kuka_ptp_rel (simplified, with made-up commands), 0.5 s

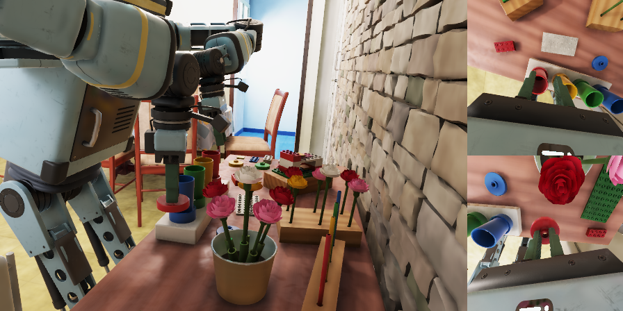R joints 112 58 -112 135 -102 75 -120, 330 -237 153, 0 1 -100, 31 -95 -1, 16. L joints 116 33 -113 139 69 -78 114, 325 125 177, 20 3 -98, 9 -100 -1, 36. Torso joints 467. Base. Camera 549 -764 381, -20 94 -26, 98 22 4

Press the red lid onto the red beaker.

R: PTP_REL {A1 0.94, A2 -19.48, A3 5.19, A4 -2.75, A5 5.59, A6 0.00, A7 15.60}
R: GRIP(10.8)
L: PTP_REL {A1 1.47, A2 22.68, A3 -7.72, A4 -1.49, A5 -0.89, A6 6.75, A7 -23.64}
